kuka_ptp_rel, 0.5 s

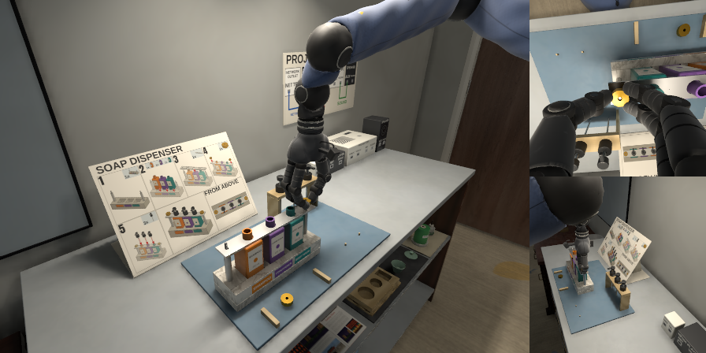R joints 119 9 -106 108 -71 24 100, 637 128 987, 0 0 -100, 1 100 0, 14, tips 0 -19 176, 15 17 177, -15 19 177. Torso joints 582. Base. Camera 165 552 1341, 77 -48 -42, -54 -84 -3

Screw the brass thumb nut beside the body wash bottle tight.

PTP_REL {A1 0.06, A2 -0.17, A3 -0.09, A4 0.16, A5 0.20, A6 -0.04, A7 47.87}
GRIP(0.3)
SET_torso({t1 1.1})
